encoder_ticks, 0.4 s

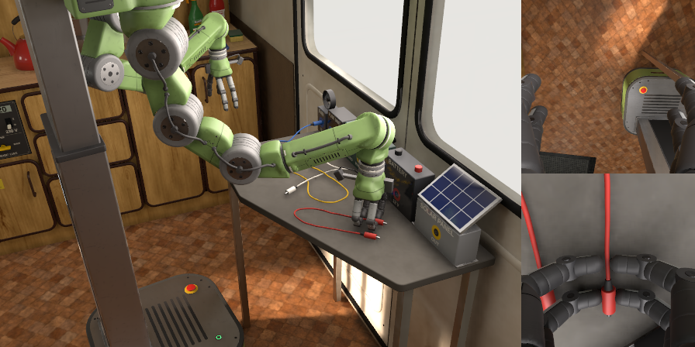R joints 29 7 32 69 128 138 61, 479 -421 -2, 0 0 -100, 80 61 0, 5, tips 19 -12 131, 18 10 131, -18 14 131, -18 -14 131. L joints 24 -32 85 58 58 -145 124, 415 345 74, 0 0 -100, 0 -100 0, 126, tips 18 74 147, 18 -74 147, -18 -74 147, -18 74 147. Torso joints 638. Base. Camera -199 -1297 802, 35 78 -51, 90 -44 -6
2381,2128,2411,2836,3499,3616,2743,5,19,-12,131,18,10,131,-18,14,131,-18,-14,131,2319,1687,3011,2713,2704,400,3456,126,18,74,147,18,-74,147,-18,-74,147,-18,74,147,638,0,0,2048

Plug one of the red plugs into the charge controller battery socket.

2381,2129,2409,2834,3501,3615,2744,0,19,-5,131,18,2,131,-18,14,130,-18,-14,130,2319,1688,3011,2712,2704,400,3457,126,18,74,147,18,-74,147,-18,-74,147,-18,74,147,638,0,0,2048
